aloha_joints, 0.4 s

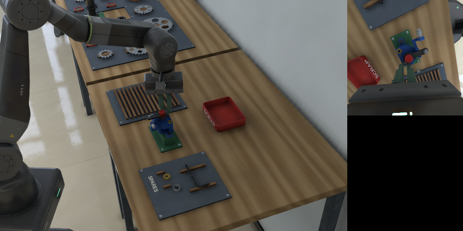R joints -34 31 81 0 68 -63, 507 220 81, 0 0 -100, -99 -12 0, 9. Torso joints 369. Base. Camera 662 -853 941, -9 77 -63, 100 8 -5
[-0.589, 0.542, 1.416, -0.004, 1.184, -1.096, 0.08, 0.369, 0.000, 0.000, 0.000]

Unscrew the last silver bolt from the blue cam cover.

[-0.587, 0.538, 1.420, -0.001, 1.184, -1.375, 0.22, 0.369, 0.000, 0.000, 0.000]
